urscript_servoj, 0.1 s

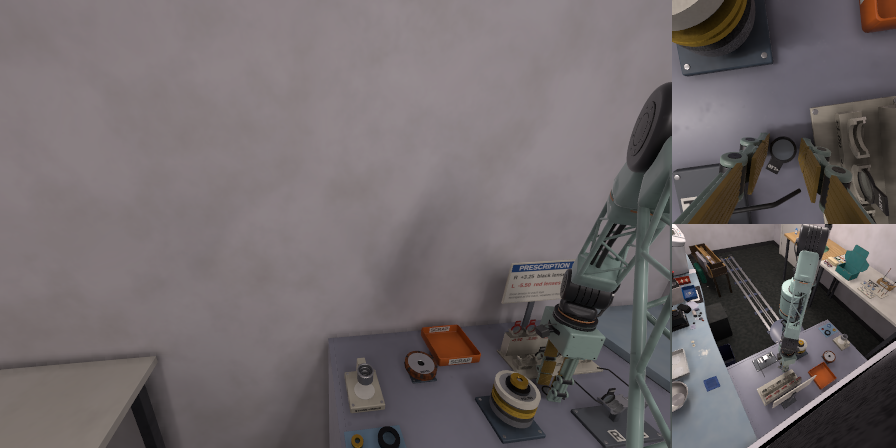R joints 42 44 107 0 30 64, 584 -508 25, 0 0 -100, 96 -28 0, 44. Torso joints 148. Camera 72 199 757, 93 -11 -34, -12 -99 0
servoj([0.7412, 0.7661, 1.8636, -0.0039, 0.5159, 1.1182])
rq_move(191)
set_torso([0.148])

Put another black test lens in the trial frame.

rq_move(208)
